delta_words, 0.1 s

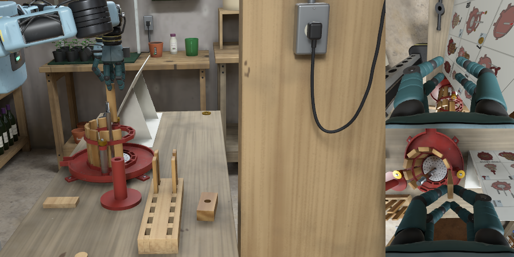R -259 339 1412, -1 100 2, 2 -2 100, 4, tips 19 -9 131, 19 11 131, -19 6 131, -19 -4 131. L -336 366 1671, 0 100 0, 99 0 17, 21, tips 18 19 131, 19 -18 131, -19 -19 131, -19 19 131. Base. Camera 596, -1 33 94, 100 3 0

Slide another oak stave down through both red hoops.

R right 1 down 17 near 1 tipaway 0 close 4t500512494i500479489m500479488r500522487 L right 0 tipaway 0 open 1t500500500i500500500m500500500r500501500 B500500500
